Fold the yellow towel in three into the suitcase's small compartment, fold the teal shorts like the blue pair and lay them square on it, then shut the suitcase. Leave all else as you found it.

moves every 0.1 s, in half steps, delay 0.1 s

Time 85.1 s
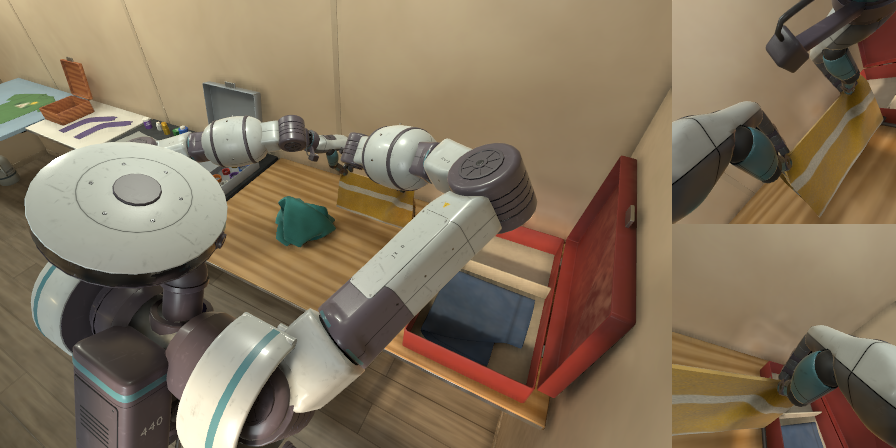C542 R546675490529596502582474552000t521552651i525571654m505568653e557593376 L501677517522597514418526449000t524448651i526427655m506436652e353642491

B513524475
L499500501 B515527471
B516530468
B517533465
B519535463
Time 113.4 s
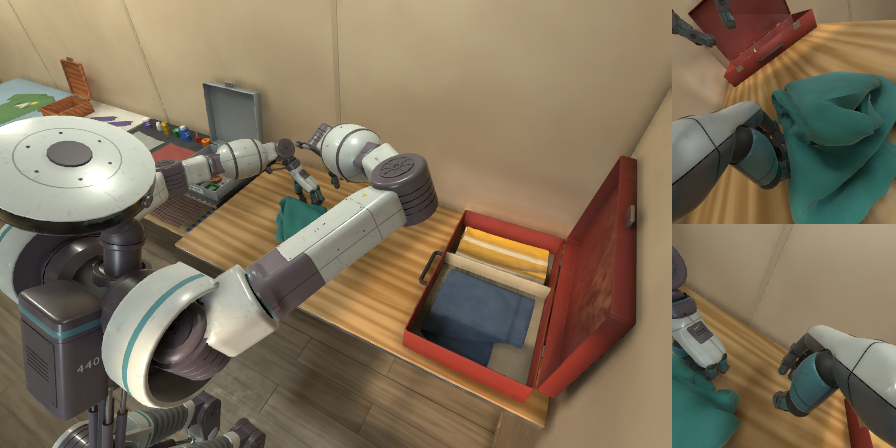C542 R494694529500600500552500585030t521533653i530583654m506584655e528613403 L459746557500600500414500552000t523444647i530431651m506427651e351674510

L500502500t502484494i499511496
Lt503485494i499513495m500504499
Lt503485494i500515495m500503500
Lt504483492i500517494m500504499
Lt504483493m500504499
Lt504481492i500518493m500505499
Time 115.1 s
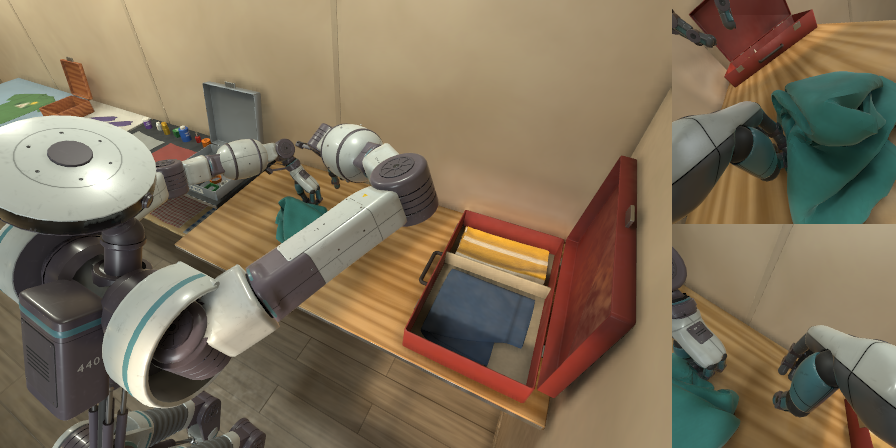C542 R494694529500600500552500585030t521533653i530583654m506584655e528613403 L459746557500600500414500551000t522441649i534433653m507436651e351674510

L506482510
L506478510i499522490
L508476512t506477489m500506497
L510474515
L513470518t502508505i504502501m500498503
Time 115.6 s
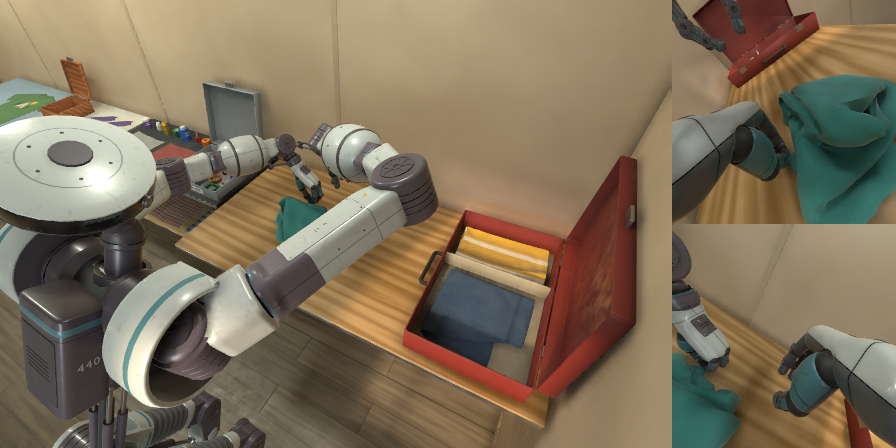C542 R494694529500600500552500585030t521533653i530583654m506584655e528612403 L461740560500600500414500552000t519441649i526430654m506436652e354671511

L516470518t502506505i504504501m500500503
L516470518t502506503i503505500
L513470518t502493498i500510497m500503499
L511468512t501500500i500504499m500501500
L505480506i500503499m500501500
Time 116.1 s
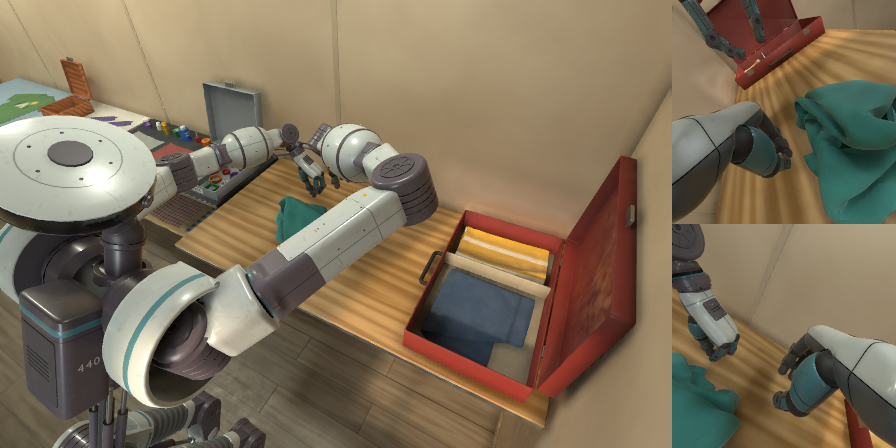C542 R494694529500600500552500585030t521533653i530583654m506584655e528612403 L465732565500600500414500552000t521446653i530433655m506436654e361667511

Lt501500500
hold
L500500500
hold
Lt501500500
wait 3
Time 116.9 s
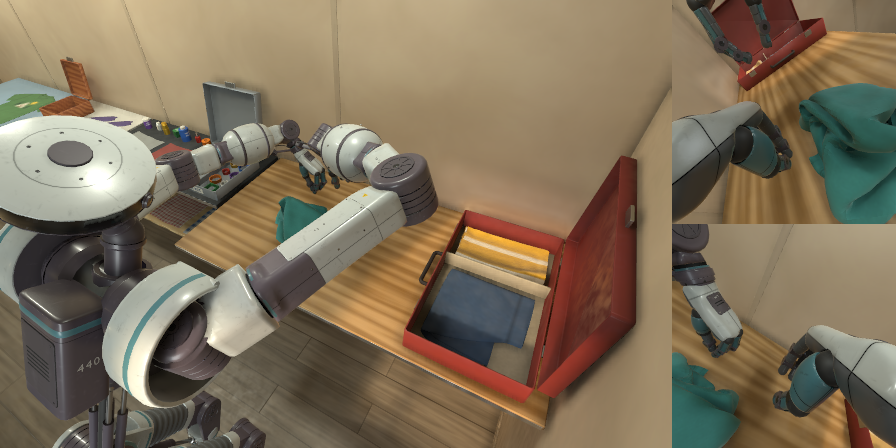C542 R494694529500600500552500585030t521533653i530583654m506584655e528612403 L465730565500600500414500551000t521448653i530433655m506436655e362666511

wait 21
Lt501499500
hold
hold
Lt500499499
hold
hold
Lt501498500i500503499
hold
hold
Lt501499499i500502499
hold
hold
Lt500497499i500503499
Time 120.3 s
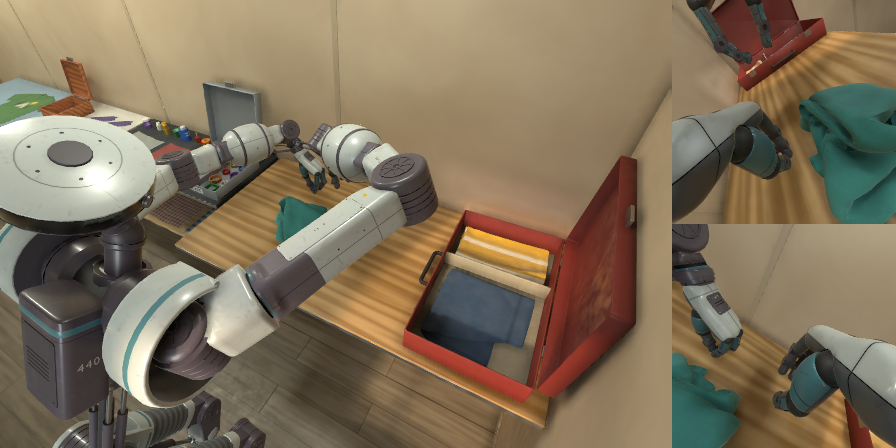C542 R494694529500600500552500585030t521533653i530583654m506584655e528613403 L465730565500600500414500551000t521448652i530433655m506436655e362666511

hold
L497502500499498499500t500499500i500502499m500499499
L495504497497498497500t500501501i500501500m500498500
L493506495498496494500t500507501i500496500m500494500
L493504495496496493500t501503501i499500500m500498501
L492504494495496494500t501505500i499497500m500496500
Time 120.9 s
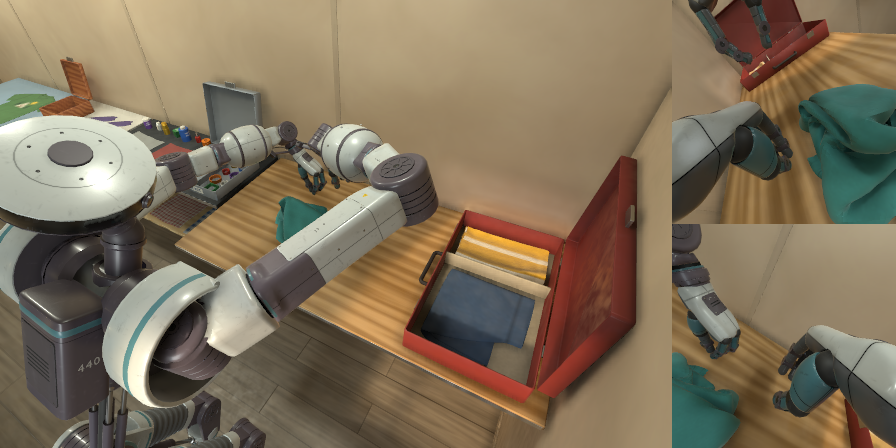C542 R494694529500600500552500585030t521533653i530583654m506584655e528613403 L464731564504600498413504549000t521452653i530431655m506432655e357668511

L493504495498496494500t501501500i499500500m500499500
L493506495498496494500t500504500i500496500m500496500
L493506495496498496500t500501500i500500499m500499500
L493506495496498496500t500504500i500497500m500496500
L493504495498496494500t500506500i500494500m500494500
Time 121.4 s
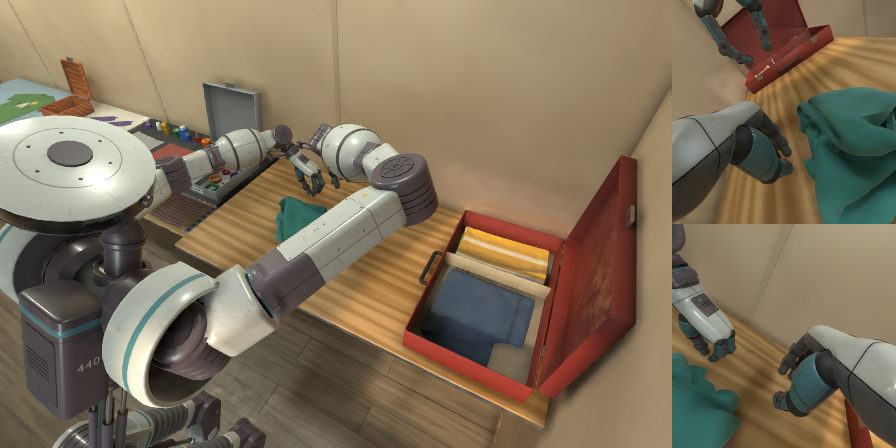C542 R494694529500600500552500585030t521533653i530583654m506584655e528613403 L463733563509599495412510546006t521455653i530430654m506429654e352671511

L493508493t500509500i500490500m500491500
L495512491t500509500i500491500m500492500
L496516493499500499500
L496516493
L495516491m500499500
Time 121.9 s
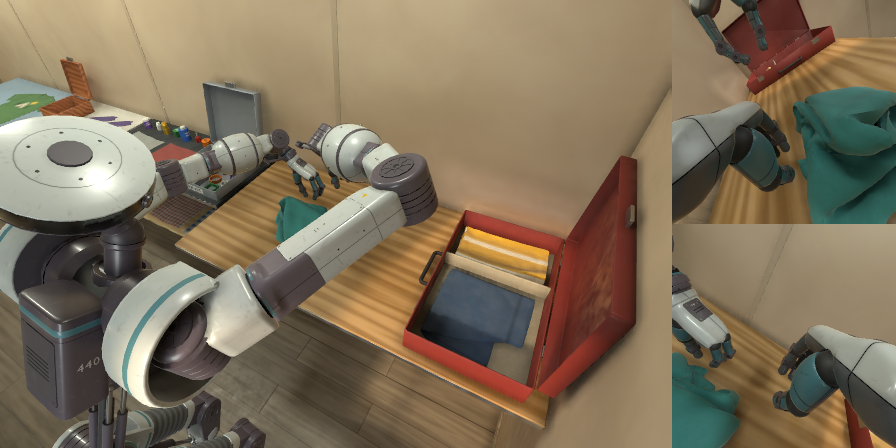C542 R494694529500600500552500585030t521533653i530583654m506584655e528613403 L461736561511599494412512545027t521466653i530418655m506419654e348675510

L493516493
L493516493
L495514491
L496514490
L495516491
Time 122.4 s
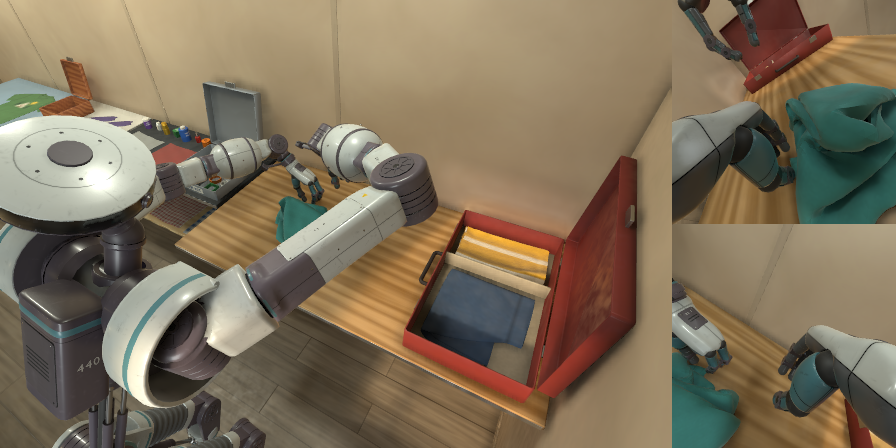C542 R494694529500600500552500585030t521533653i530583654m506584655e528613403 L460741558511599494412512545027t521466653i530418655m506418654e345677510

L494518490e490502501
L494516490
L495512494
L497512497
L500508500
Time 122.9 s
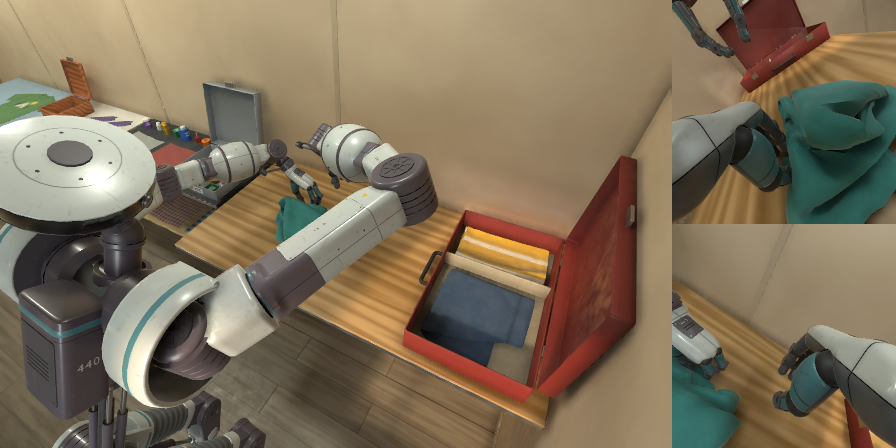C542 R494694529500600500552500585030t521533653i530583654m506584655e528612403 L459744556511599494412512545027t521466653i530418655m506418654e343678510

L500508500
L499510499
L499512499
Lt501501500
hold
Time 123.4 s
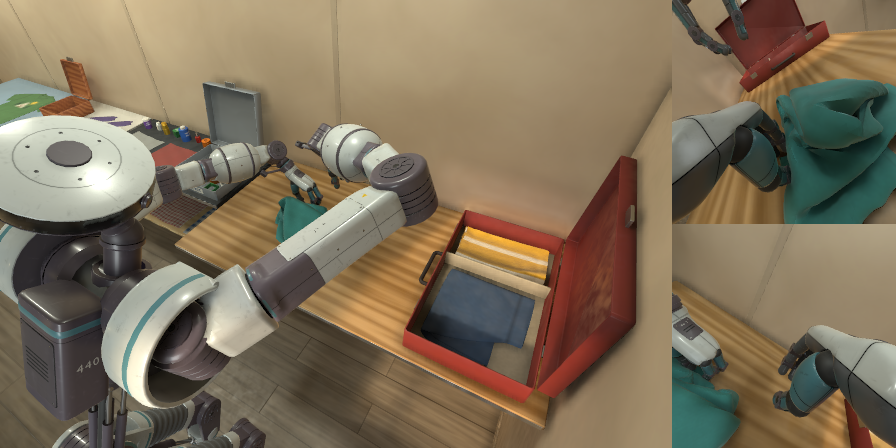C542 R494694529500600500552500585030t521533653i530583654m506584655e528612403 L458745556511599495412512545026t520465653i530418655m506418654e343679509

hold
Lt502502501
Lt502502501
L500510497500500503500t501502501
L501514499502500509500t501497499i500503499m500502499
L503514497505500512500t502490498i500508498m500504499
L503512497506500510500t503480494i500514496m500507497
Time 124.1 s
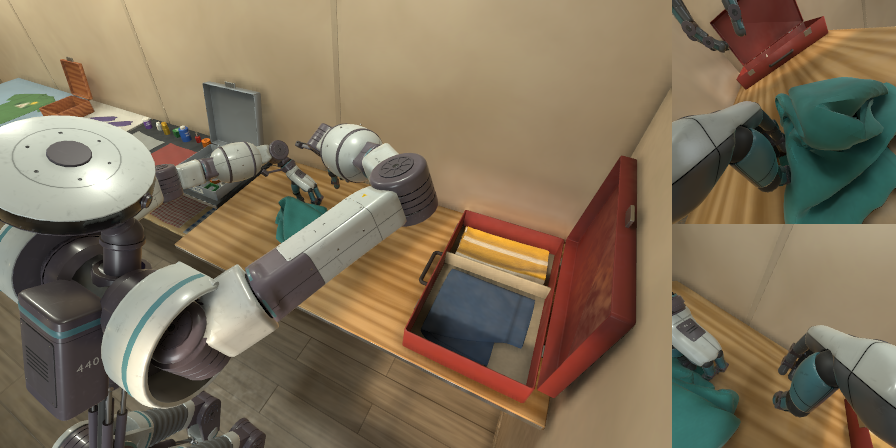C542 R494694529500600500552500585030t521533653i530583654m506584655e528612403 L458745556505600497411506545020t521462652i530422654m506420654e345677510

L503510497504500507500t504472490i500518494m501510497
L501508499502500506500t504474490i500517494m501510497
Lt503480492
L501504499501500501500t502482493m500505499
Lt502484494i499513496
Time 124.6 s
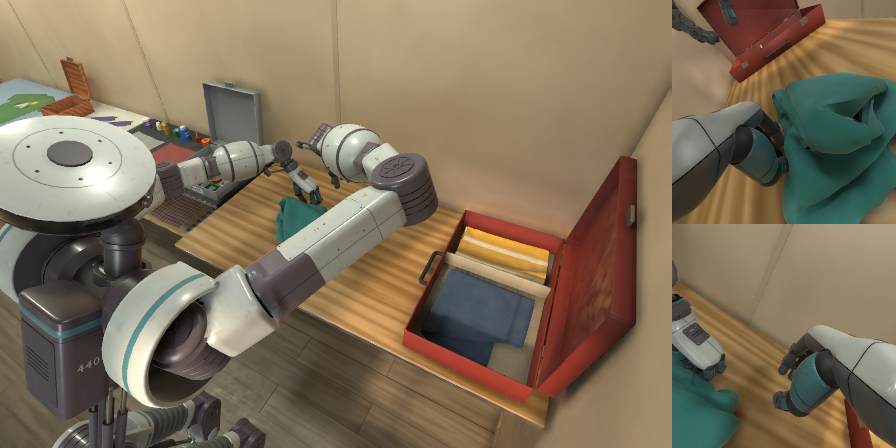C542 R494694529500600500552500585030t521533653i530583654m506584655e528612403 L458746556500600500411500545000t522447649i530430652m506430651e346676510

hold
Lt502484493i499515495m500504499
L500506500t503481492i499516494m500505499
Lt503478491i499518493m500506498
Lt503475489i499519492m500507498
Lt504474488i499520491
Li499521491m501507497
Lt504474488m501507497
hold
Li498521491m500508497
Lt504473487
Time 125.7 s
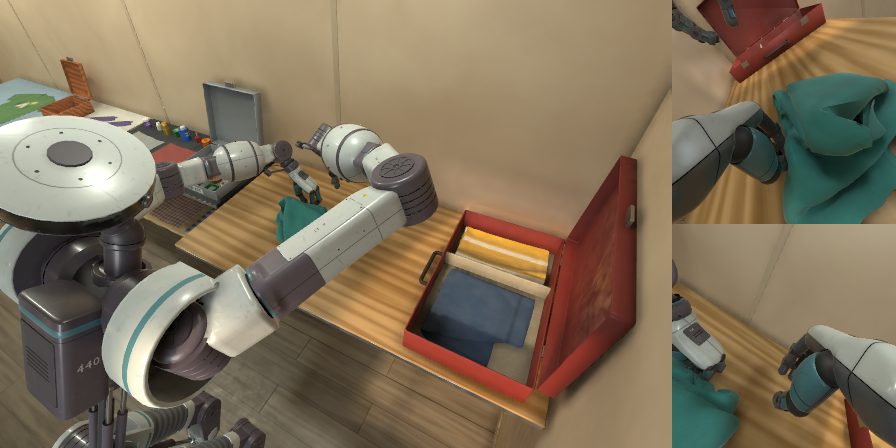C542 R494694529500600500552500585030t521533653i530583654m506584655e528612403 L459746556500600500411500545000t522447650i532432653m506433652e346675510

hold
Lm501508497
hold
Lt503474488
hold
L500502500
L501498501t503473487i494520491m501509496
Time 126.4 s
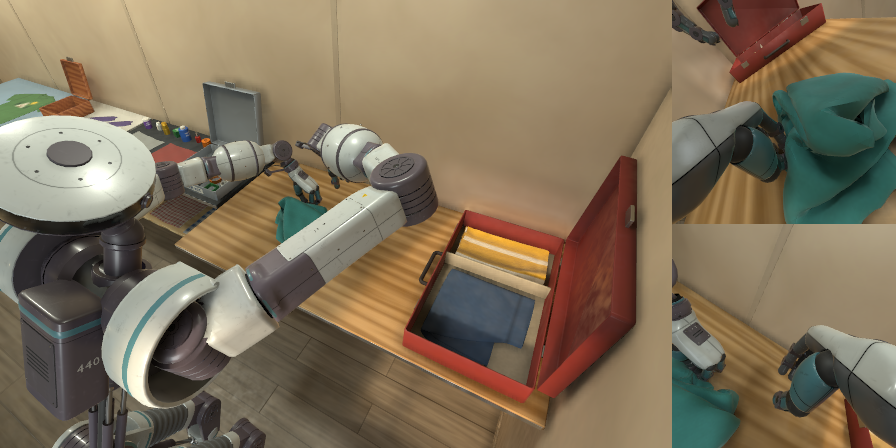C542 R494694529500600500552500585030t521533653i530583654m506584655e528612403 L459746556500600500411500545000t523444650i536434653m506434653e346675510

L503494503
L503490503i494514493
L501488501t503485492i493510496m500507497
L501486501i493510495
L502482506t504485492i495513494
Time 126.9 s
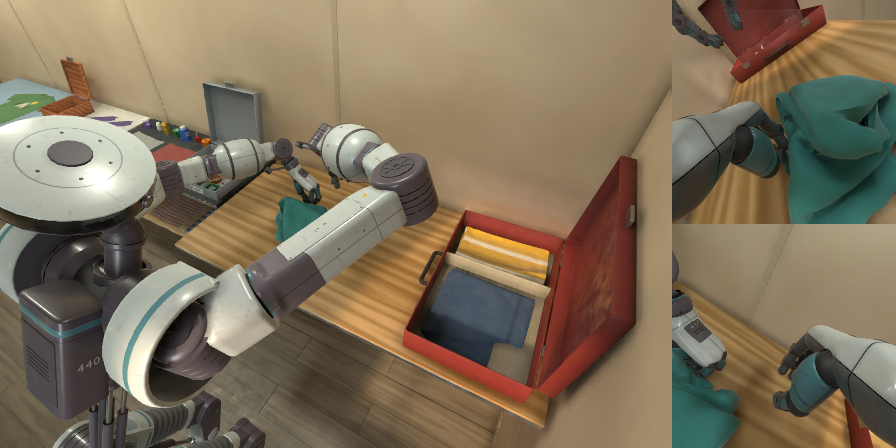C542 R494694529500600500552500585030t521533653i530583654m506584655e528612403 L459743557500600500411500545000t520434646i531439652m505437652e347674511

L504478507i497516492
L505478506t505485492
L505478506i495514493m501508496e507482505
L504480507t505485492
L501488504i497516492
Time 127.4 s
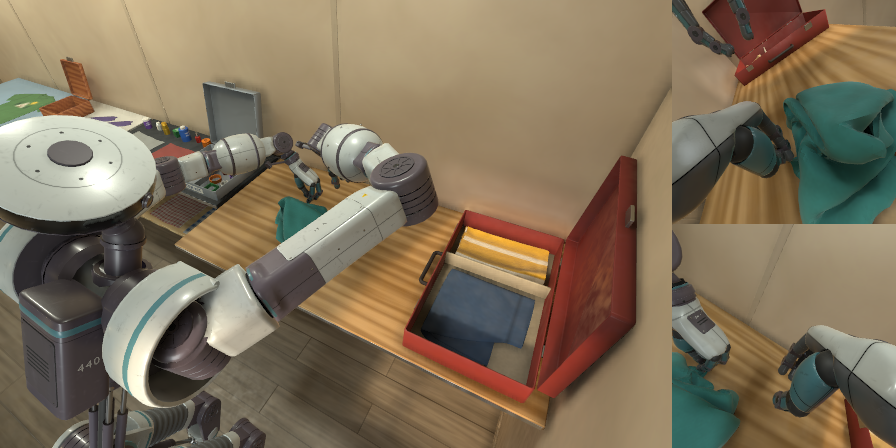C542 R494694529500600500552500585030t521533653i530583654m506584655e528612403 L460737559500600500411500545000t518433646i530439652m504436652e348671511

Lm502509496
hold
Rt501499500i500501500m500501500 L499496501t504488493i497513494m501507497
R499506501501498501500 L494470508497494500500t502495496i498508496m500504498
R494512502501496501500t500499500m500501500 L489440515494486502500t500508502i498499501m500499501
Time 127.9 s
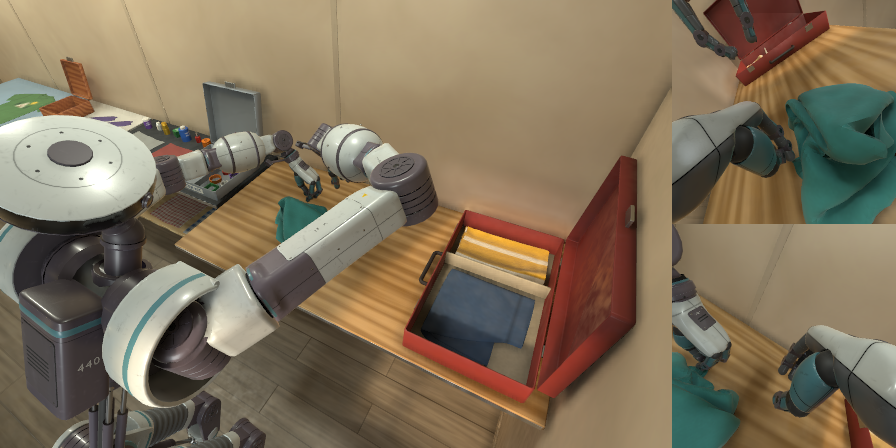C542 R494695529499600500551500586032t521532653i530584654m506584655e528613403 L460734559500600499410500544000t521433646i534442652m505437652e347670512

R494516502501494501500t500499500i500501500 L485426519493484504500t498522505i499488504m499492502
R494514502503494503500t500499500m500501500 L483426517493484504500i500488505m499493503e484460509
R496516504501494504500t500499500i500501500 L482426519493484504500t498523506i502486505m499490503e484458509
R493516504501494504500 L483426517491482502500t498521506i502487504m499492503e487464509
R491518505503494503500 L475440517490478501500t498525506i503483505m499489503e470474505
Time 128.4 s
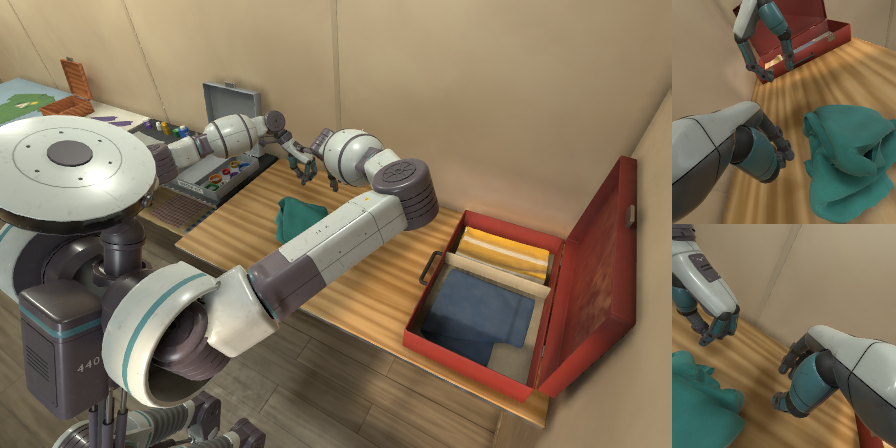C542 R492699530497600501546500589034t521531653i530585654m506585655e529616403 L455714564498600492404500529000t518449649i534430657m504430654e343659514

R490518506503492503500 L464456516489474499500t500509502i500496501m501497501
R487520506501492504500 L458464513486472499500t501506501i499495500m502496500
R487520506501494504500 L458466513486472499500t502501501i498498499m501499500
R490520506503494503500 L458466513486472499500t502504501i499496498m501496499
R490518506503492503500t500499500m500501500 L460466512486472499500t501501501i498500498m500498500
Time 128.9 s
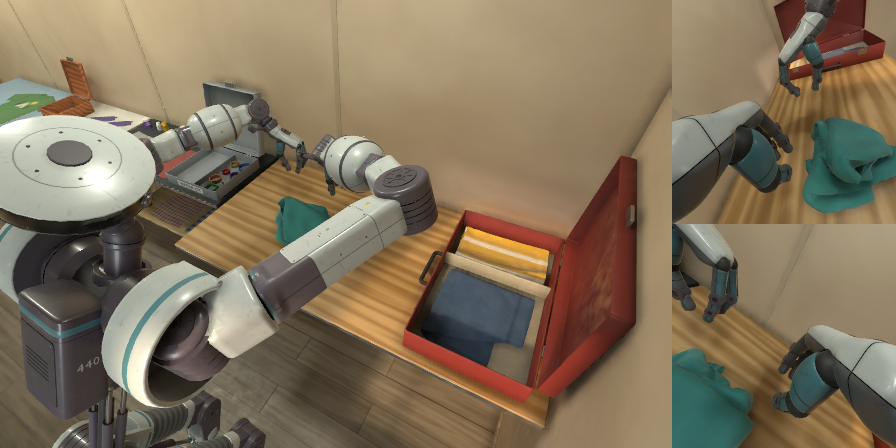C542 R489705532493600503540500592034t521531653i530585654m506585655e529621403 L443702567503598479400503500019t519462652i533422656m505423655e329656514

R488520505501492504500 L458466510487470498500t501504501i498497499m500495500e445486498
R487520506501494504500 L457464512487470498500t501502501i498498499m500497500e442482495
R487520506501494504500 L457464512486472499500t501505501i499495500m500495500e449484494
R488520508503492503500 L460466512486472499500t501501501i499499500m501499500e451486493
R488522508503492503500e498510507 L460468512487472498500t501503501i499497500m501497500e449488491
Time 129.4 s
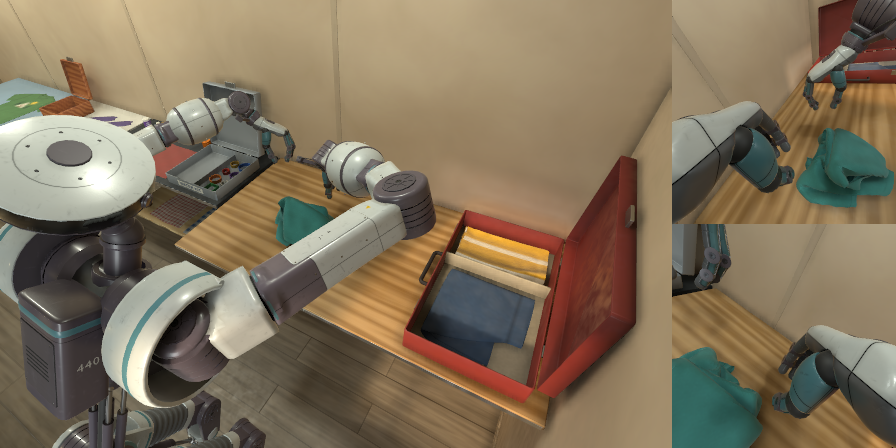C542 R485710534490599504534500594035t521530653i530585654m506586655e529625405 L434693569511595470403503475028t521466653i531418655m505418655e315652513

R488520508501494504500 L457466512487472498500t501500500i499500499m500500499e448486490
R487516506501494504500 L457464512487470498500t501504500i500496499m500496500e451484490
R487520506501492504500 L458468510486470499500t501500500i500500499m500499500e451486487
R490526504 L463468506483474493500t500503500i500497500m500497500e454490487
R491534502 L466470504482478489500t500501500i500499500m500499500
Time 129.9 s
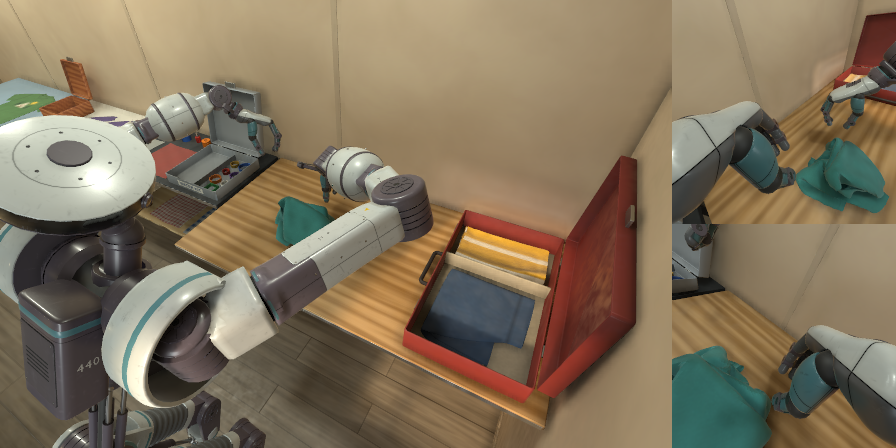C542 R482715535486599504528500596035t521530653i530585654m506586655e528628407 L423683571523590462414500449032t522468653i530416654m506415654e301648509

R491538502 L467474502481478488500t500505500i500495500m500496500
R491536502 L469474501481478488500t500501500i500499500m500499500
R492536500 L469472501481478488500t500504500i500497500m500496500
R493534501 L472472501482478486500t500506500i500494500m500494500
R496530501e497514505 L480482499489486491500t500509500i500491500m500491500
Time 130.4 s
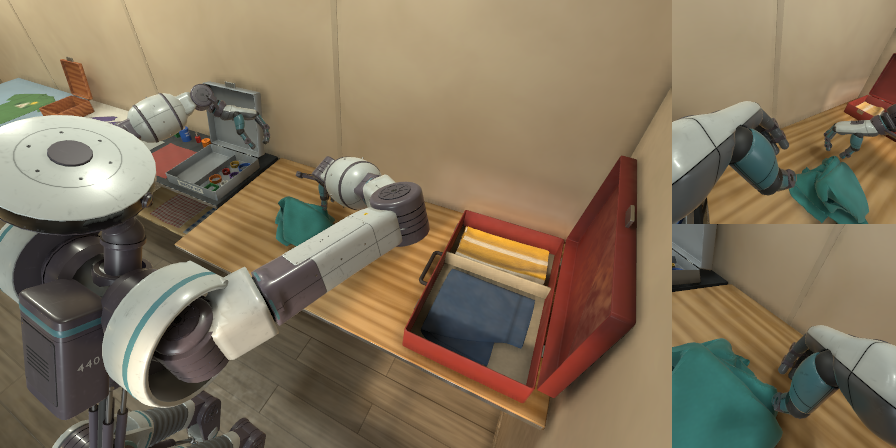C542 R480725536486599504528500596035t521530653i530585654m506586655e528635409 L415675571542578454427500432043t521474653i530410654m506410655e289649504

R497526500e497510505 Lm500494500
R499522501e497510505 L501500501499500499500
R499524501e497512505 L503502500
R499524501e497514505
R497522500e497514505
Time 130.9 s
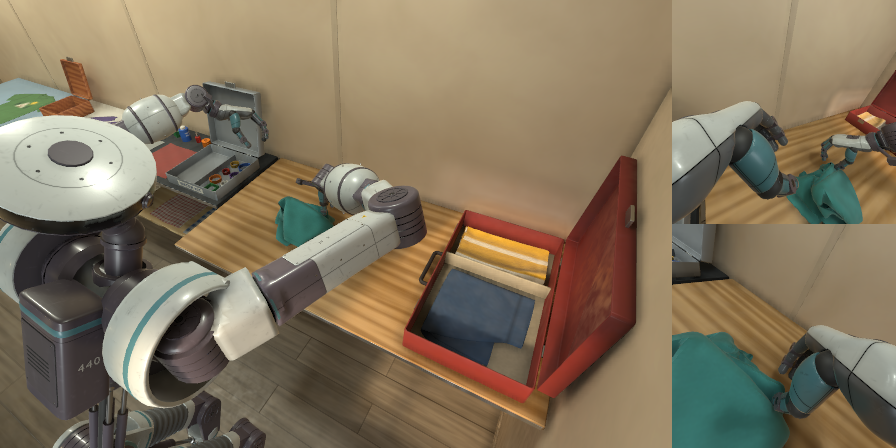C542 R479732536486599504528500596035t521530653i530585654m506586655e527638410 L415675571545576454428500431056t521480653i530404654m506404655e287649504

R497514500
R499506499
hold
hold
hold
hold
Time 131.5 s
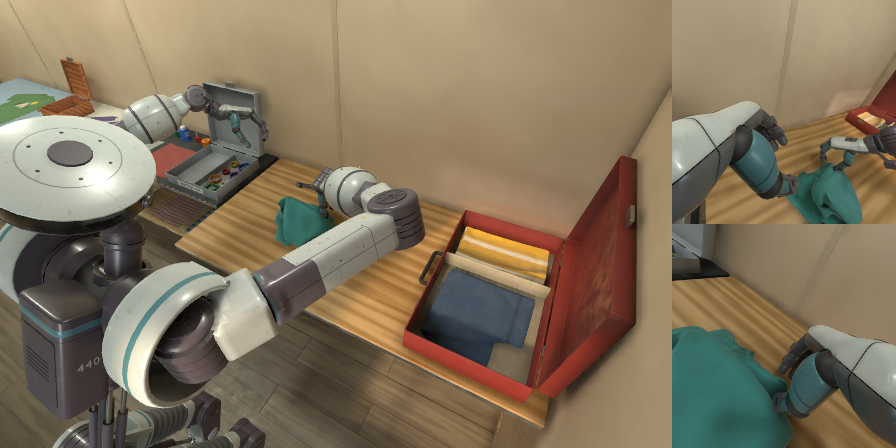C542 R479734536486599504528500596035t521530653i530585654m506586655e526639411 L414675571545576454428500431056t521480653i530404654m506404655e287649504

hold
R503500500 L503500500
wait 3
R497506500
R496512501t500501500i500499500m500498500
R496514501t500504500i500498500
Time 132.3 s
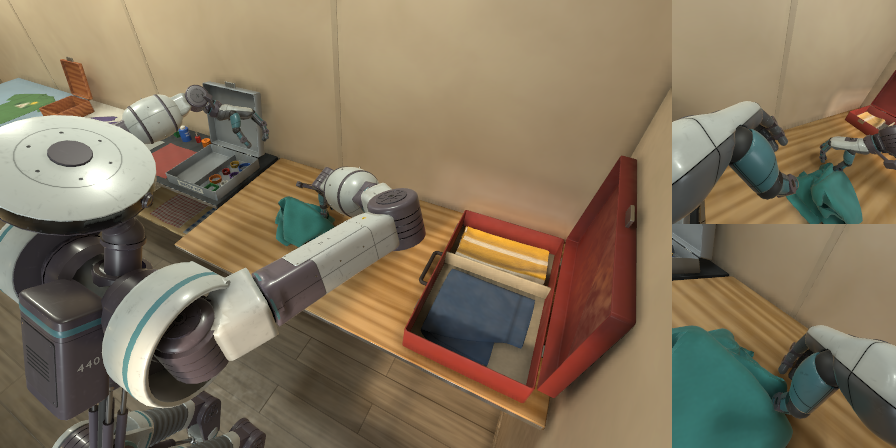C542 R479735536486599504528500596035t521530653i530585654m506586655e526640411 L415674571545576454428500431056t521480653i530404654m506404655e288649504

R496512501t500501500i500499500
hold
hold
hold
R500502500t500503500i500497500m500497500
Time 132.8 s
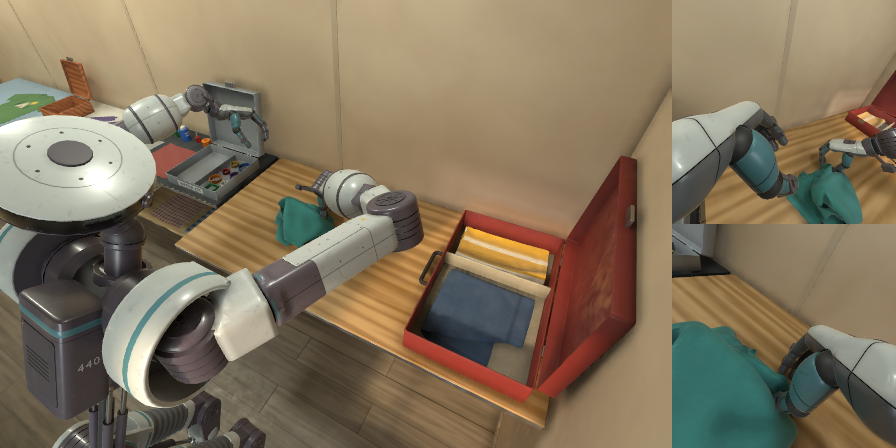C542 R478737536486599504528500596032t521531653i530584654m506584655e526641411 L415674571545576454428500431056t521480653i530404654m506404655e288649504

Rt501506499i500496499m500498499
Rt500501500i500499500m500499500 L500502500
Rt500501500i500499500m500499500
Rt500508498i500495499m500497499
Rt501515496i499490497m500494498
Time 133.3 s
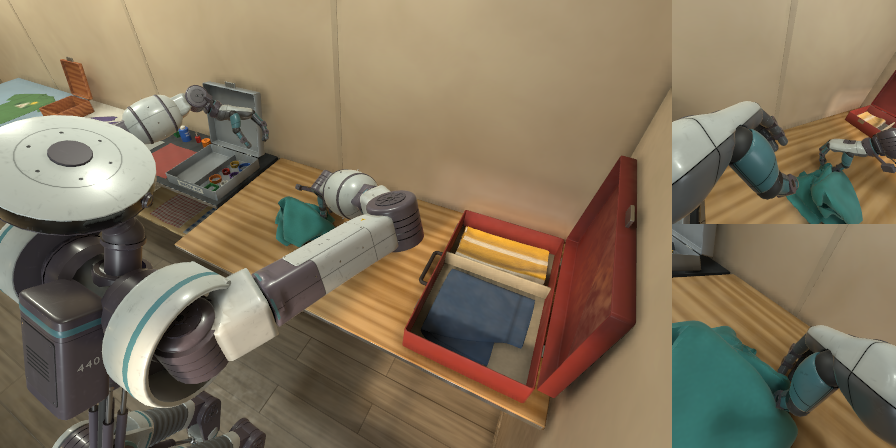C542 R478737536486599504528500596020t522539652i530578654m506580654e526641411 L415675571545576454428500431056t521480653i530404654m506404655e288649504

Rt502524492i499485495m501491497
Rt503524491i500485495m501491497
Rt503521491i500486495m500492497
Rt503521492i500485495m500493498
Rt503521491i499484494m500493498
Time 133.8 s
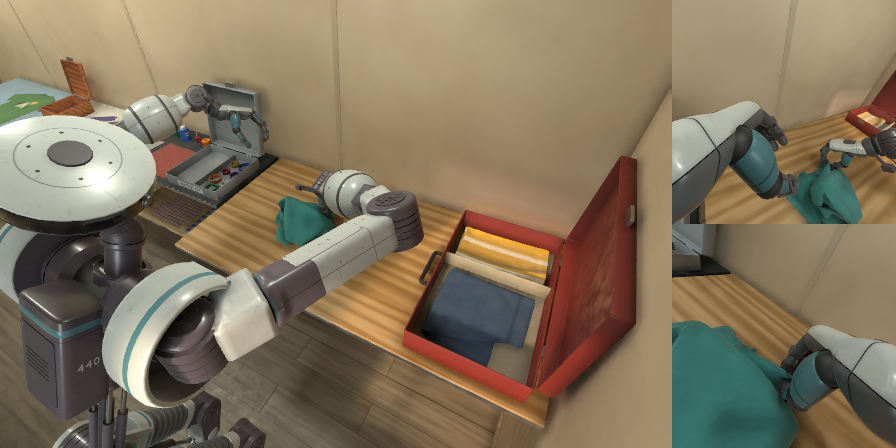C542 R478737536486599504528500596001t523551649i530572652m506573652e526641411 L415675571545576454428500431056t521480653i530404654m506404655e288649504

Rt503523491i499482494m500492498
Rt503524490i499481493m500491497
Ri500480493m501491497
Rt503526489i500479492m501491497
Rm501490496
Rt503527488i498479491
Rt503528487i498478491m500490496
hold
